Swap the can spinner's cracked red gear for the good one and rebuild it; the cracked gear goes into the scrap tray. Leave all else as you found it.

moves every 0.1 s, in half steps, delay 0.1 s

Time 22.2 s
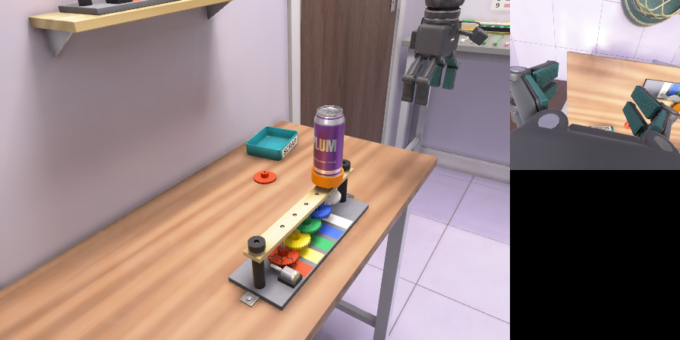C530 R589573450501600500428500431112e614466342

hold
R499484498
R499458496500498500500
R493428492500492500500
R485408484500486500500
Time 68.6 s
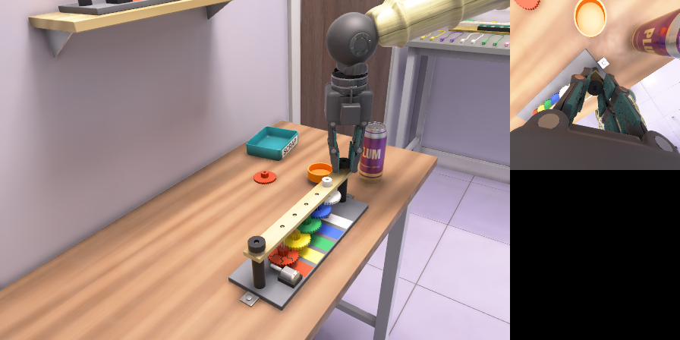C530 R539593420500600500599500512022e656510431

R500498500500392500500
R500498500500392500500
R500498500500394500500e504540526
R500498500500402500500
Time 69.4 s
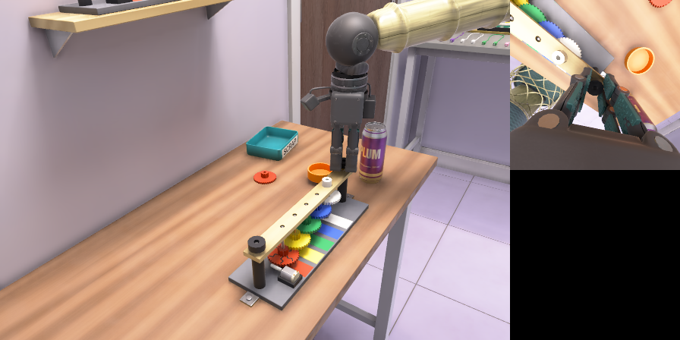C530 R539593420500600500522500598022e657523440

hold
hold
R500498500500502500513
hold
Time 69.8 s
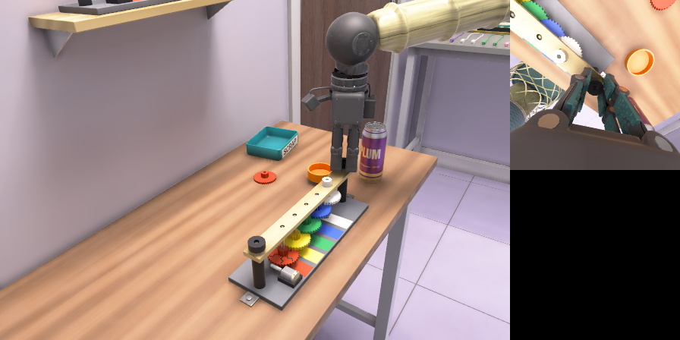C530 R539593420500600500521500598027e657523440

hold
hold
R499502498500514500500e500500500
R499502498500540500500
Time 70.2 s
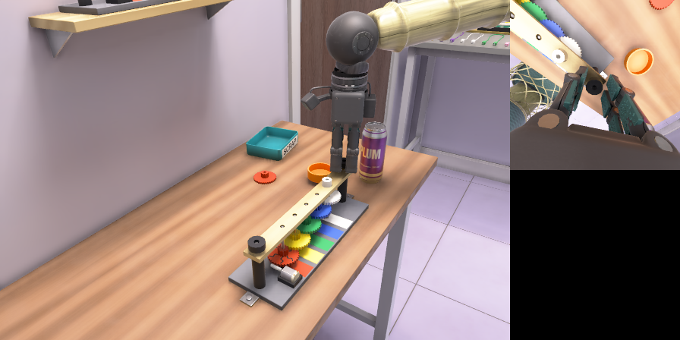C530 R539593420500600500526500597035e657523440

R499500498500568500500e499480487
R499498496500590500500
R501500497500602500500e498464479
R500498500500606500500
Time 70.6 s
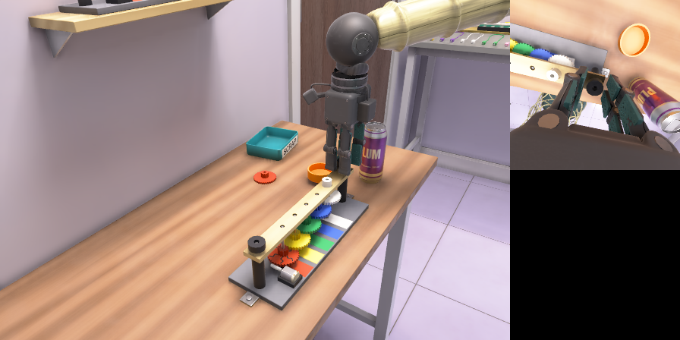C530 R539593420500600500578500563035e657517436

R500498500500608500500e496460474
R499498498500608500500
R499498498500608500500
R499498498500606500500e492456464
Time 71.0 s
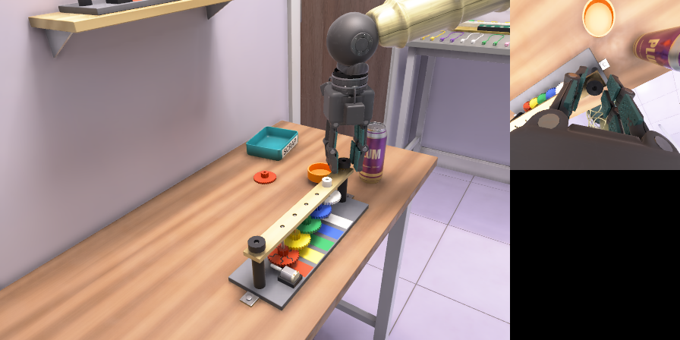C530 R539593420500600500599500487035e656507429

R500500500500606500500
R500500500500608500500e489454461
R499498498500608500500
R499498498500606500500
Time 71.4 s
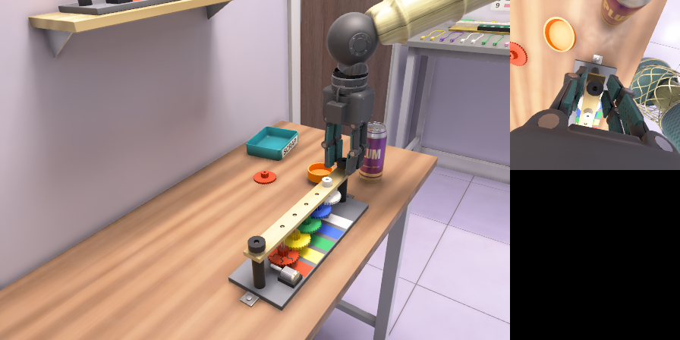C530 R539593420500600500559500419035e654497421

R500500500500606500500e481452447
R500498500500608500500
R500498500500608500500e474452441
R499498498500606500500
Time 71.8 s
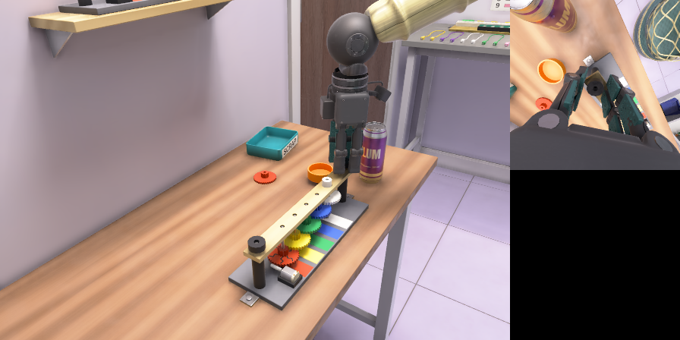C530 R539593420500600500482500402035e649486408

R499500498500606500500
R500500500500606500500e464456426
R499498498500606500500
R500498500500608500500
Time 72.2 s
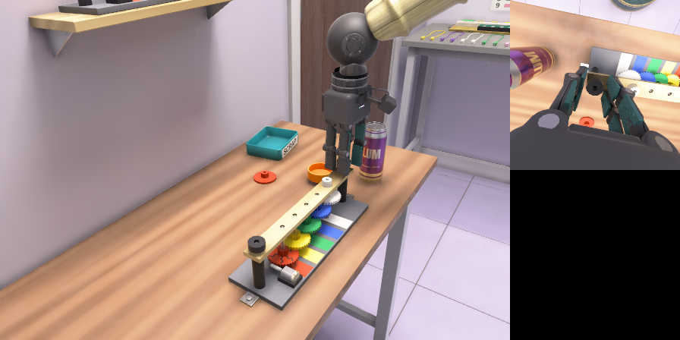C530 R539593420500600500417500444035e641476392

R500498500500608500500e454466422
R499498498500606500500
R500500500500606500500
R499500498500606500500
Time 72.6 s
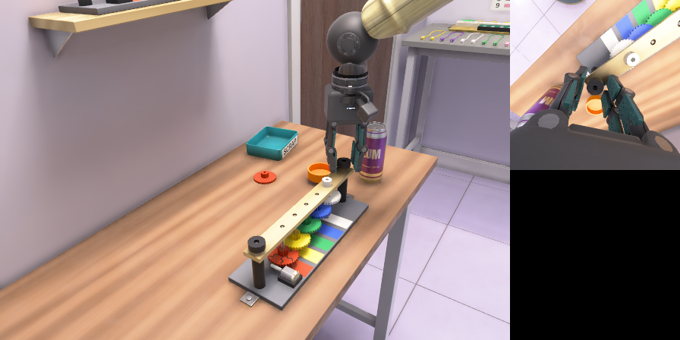C530 R539593420500600500402500522035e630469374

R499498498500606500500e444486419
R500500500500606500500
R501500502500596500500
R499500498500580500500
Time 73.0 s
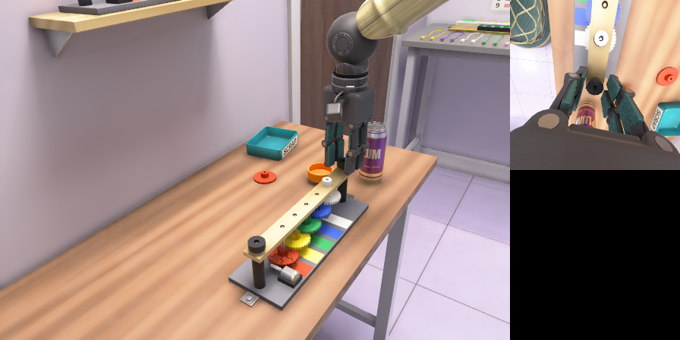C530 R539593420500600500446500584035e617468356

R499498498500554500500
Re490502487
R501500502500504500500
hold
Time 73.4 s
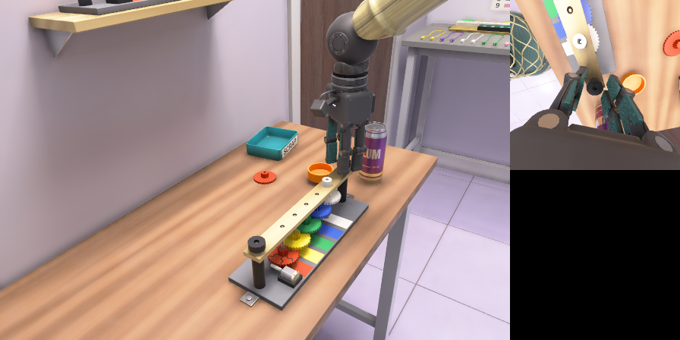C530 R539593420500600500468500595035e613468351

R499500498500500500464
R499500498
hold
hold
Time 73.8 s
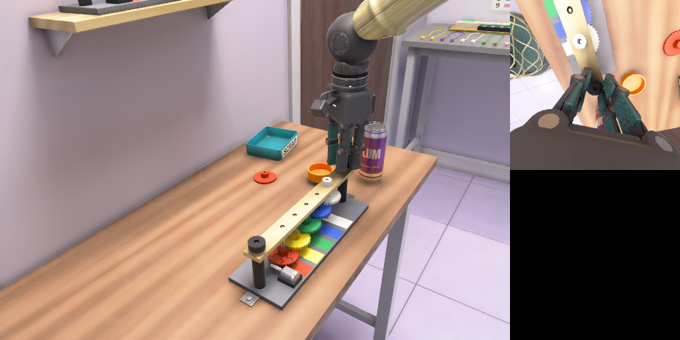C530 R539593420500600500468500595022e613468351

R500500500500484500500
R500500500500460500500
R500500500500432500500
R500500500500408500500e556500575
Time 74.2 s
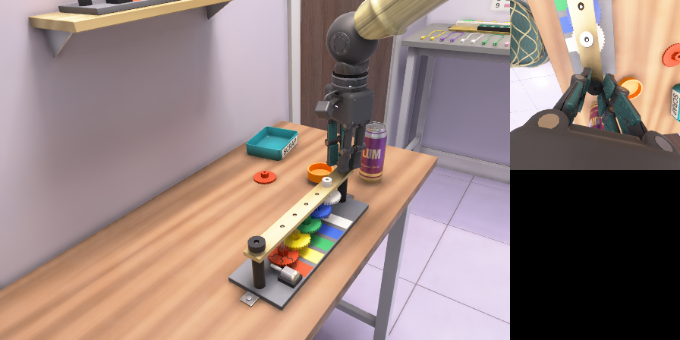C530 R539593420500600500443500582022e618468357

R500500500500396500500
R500500500500394500500e563512587
R500500500500394500500
R500500500500394500500
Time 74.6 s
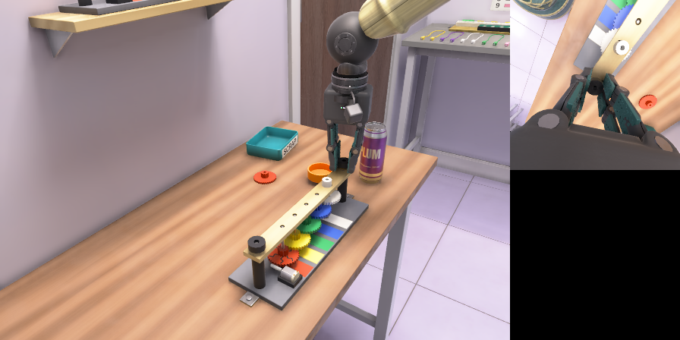C530 R539592420500600500401500516022e631470375

R500500500500394500500e554528588
R499500498500394500500
R500500500500394500500
R500500500500394500500e543544582
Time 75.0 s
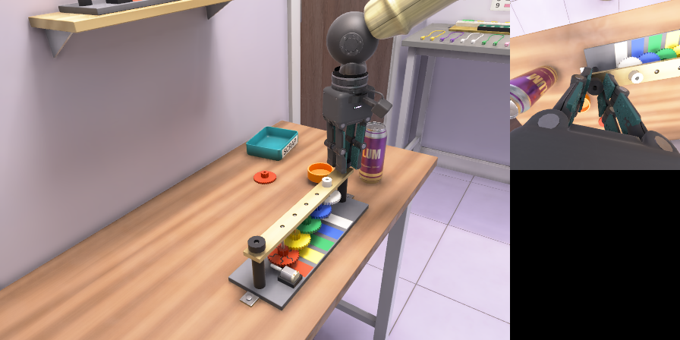C530 R539592420500600500420500440022e642476393

R500500500500394500500
R500502500500394500500
R499500498500392500500e530550570
R499500498500392500500
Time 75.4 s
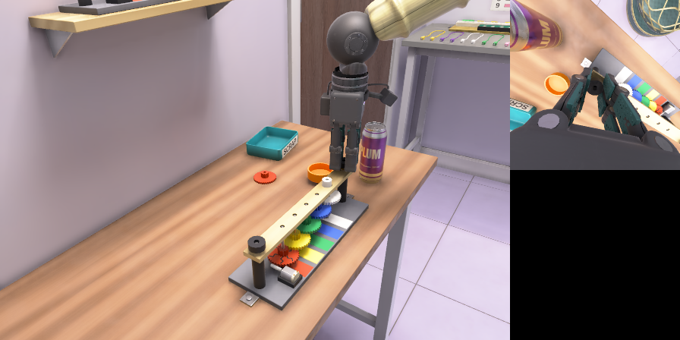C530 R539592420500600500488500401022e649487409

R500500500500394500500e524554561
R499500498500394500500
R499500498500392500500
R500500500500394500500e513550549
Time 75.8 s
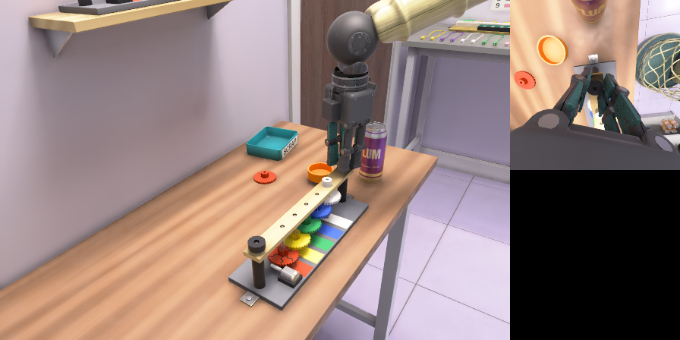C530 R539592420500600500564500423022e654498421

R500500500500394500500
R500500500500392500500e510550541
R499498498500394500500
R500498500500394500500e507546534
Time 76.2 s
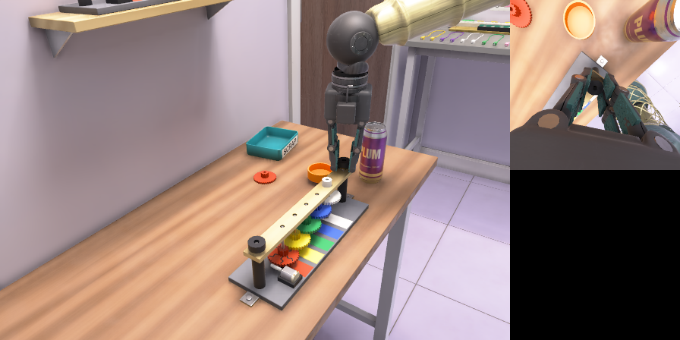C530 R539592420500600500600500492022e656508430

R500498500500392500500
R500498500500392500500e503542529
R499498498500394500500
R499498498500394500500e501540525
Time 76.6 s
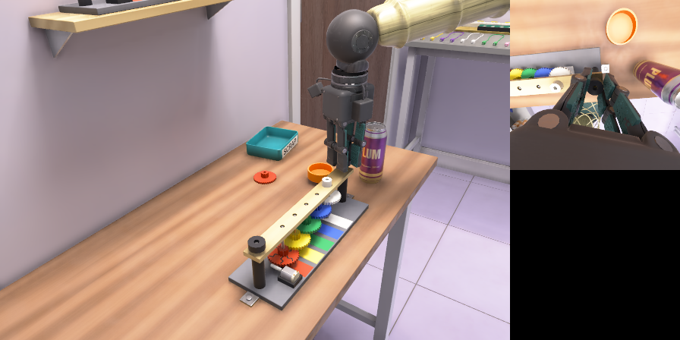C530 R539592420500600500575500567022e657517436

R499498498500402500500
R500498500500420500500
R500498500500446500500
R499498498500476500500
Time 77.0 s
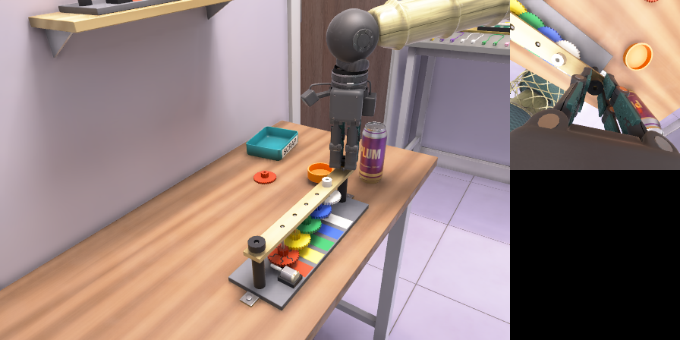C530 R539591420500600500524500597022e657523440

hold
hold
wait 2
R500488500
R497478499e499498498
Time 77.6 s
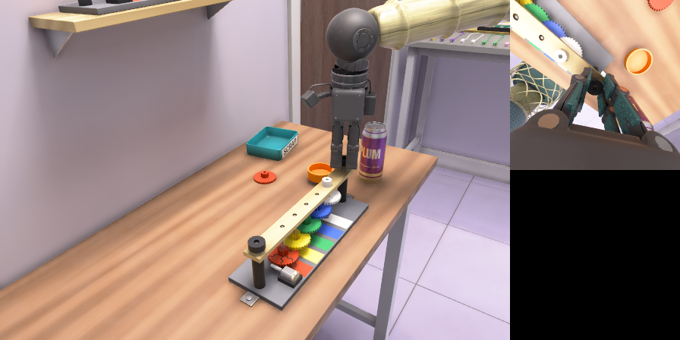C530 R539591420500600500522500598022e658522439

R482474488500506500500e483492494
R463480476500516500500e463482487
R440484464502526499500e437472478
R423488453502532499500e420470472
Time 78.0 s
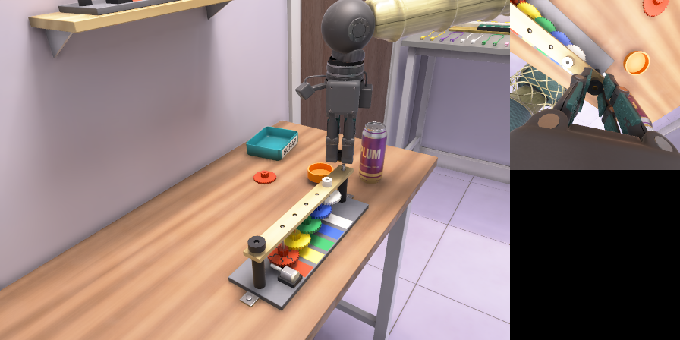C530 R533586417500600500530500595022e650519437

R415492448500534500500
R415496448501534502500
R415498448501536502500
R415498448501536502500e414484461
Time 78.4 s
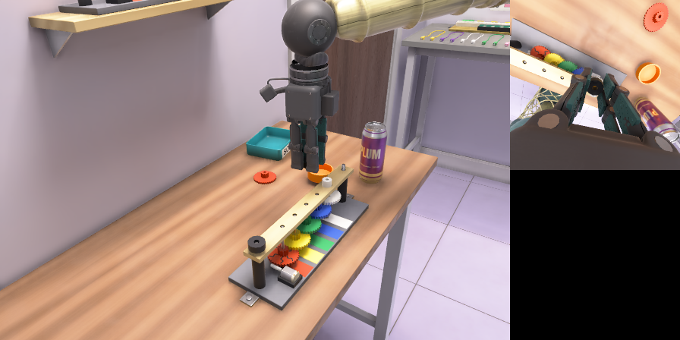C530 R515585406501600500553499585022e630512428

R415502448499536503500
R415506450499536503500
R416512447501536502500
R416520447500536500500e414500452
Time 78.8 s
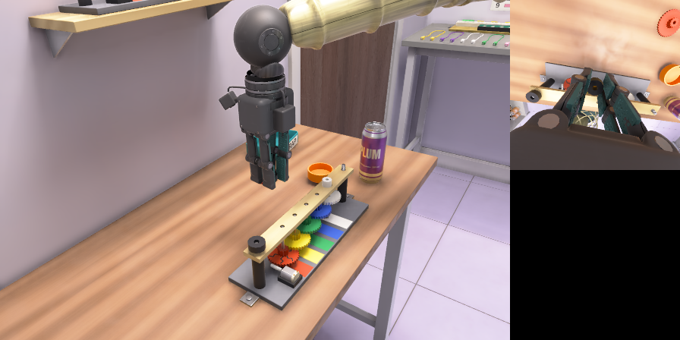C530 R497585395500600500574500567022e611510418

R418536451500534500500e416512456
R425552457501532502500e420518461
R438568462501526502500e432526469
R451580470501520502500e442532478
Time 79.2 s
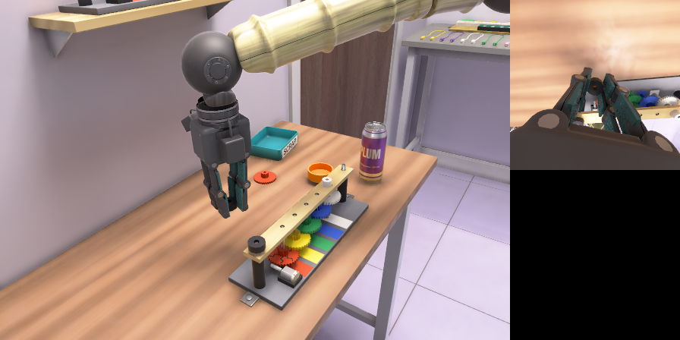C530 R480594384501600500589499546022e593514409

R470588484501512502500
R484580493501506502500
R497558497
R500532500
